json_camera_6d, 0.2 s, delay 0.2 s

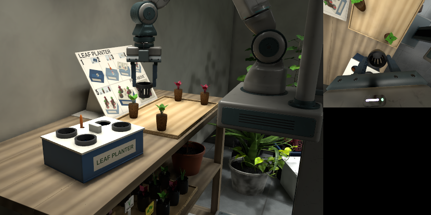R -58 -82 1036, -1 96 28, 100 1 1, 55. Base. Camera 404, 1 -96 -28
{"arm": {"position": [-0.058, -0.082, 1.036], "rotation": [-0.011, -0.284, 0.959, 1.000, 0.006, 0.013], "gripper": 0.055}, "base": [0.000, 0.000, 0.000]}

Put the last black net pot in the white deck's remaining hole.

{"arm": {"position": [-0.131, -0.052, 0.978], "rotation": [-0.011, -0.282, 0.959, 1.000, 0.010, 0.014], "gripper": 0.054}, "base": [0.000, 0.000, 0.000]}
